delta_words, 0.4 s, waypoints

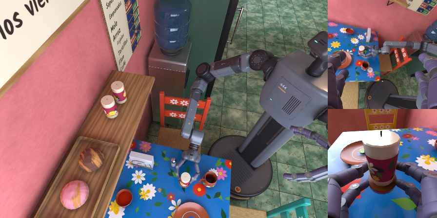R 127 1215 355, -28 45 -85, -95 0 32, 48, tips 22 -33 175, 22 34 175, -22 39 176, -22 -40 176. L 470 682 289, -65 62 44, 30 -32 90, 151, tips 22 88 176, 22 -88 176, -22 -88 176, -22 88 176. Camera 1302, 0 81 58, 100 0 0

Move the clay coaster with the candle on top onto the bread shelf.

R left 7 up 107 away 26 cw 3 close 15t500514495i500478494m500477494r500524494 L right 0
